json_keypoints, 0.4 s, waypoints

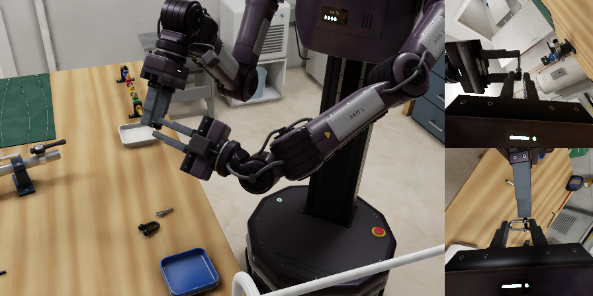R 605 -254 159, 55 -3 -83, 83 6 55, 39. L 620 -222 157, -2 -99 14, 68 -11 -72, 16. Camera 1267 219 665, -73 -36 -58, -44 90 1
{"right": {"points": [538.1, -250.6, 259.3, 580.1, -256.2, 143.2, 629.0, -252.5, 175.6]}, "left": {"points": [622.4, -103.2, 140.5, 632.3, -224.1, 143.8, 607.9, -220.0, 169.9]}}

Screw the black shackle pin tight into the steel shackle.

{"right": {"points": [538.1, -250.9, 259.0, 595.9, -255.3, 153.5, 613.0, -254.0, 164.8]}, "left": {"points": [622.7, -103.3, 140.1, 619.8, -223.5, 146.5, 619.7, -220.7, 166.3]}}
